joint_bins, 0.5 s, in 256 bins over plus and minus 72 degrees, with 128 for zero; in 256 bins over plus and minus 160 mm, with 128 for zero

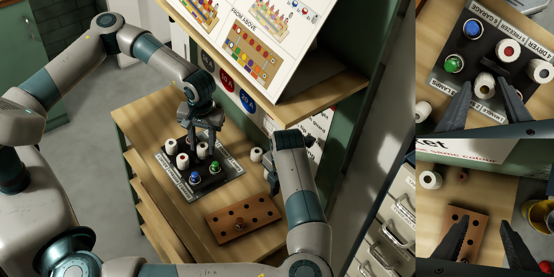R joints 101 44 -97 103 -87 86 -119, 627 -245 91, 9 0 -100, -5 -100 0, 56. L joints 96 23 -93 105 -85 87 118, 568 49 72, 2 -1 -100, -60 80 -2, 47. Torso joints 640. Base. Camera 54 -696 1202, 37 52 -77, 81 -59 -1

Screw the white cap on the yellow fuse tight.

128 128 128 128 128 128 128 112 130 127 126 127 130 127 171 94 127 128 128 128
